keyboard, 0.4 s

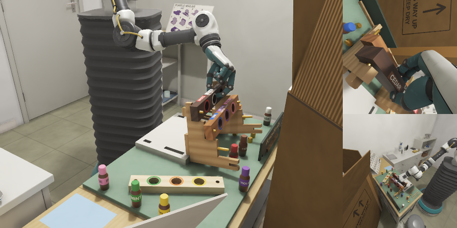R 133 332 836, -35 84 -42, 86 12 -49, 17, tips 15 30 125, 25 64 126, 6 62 125, -9 41 57, -21 40 52. Base. Camera 513, 0 43 90, 100 0 0

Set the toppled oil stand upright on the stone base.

> a13 r1 s4 k1 e2 l1 x15 thumb -1 0 1 ring -1 1 -1 little 0 1 -1
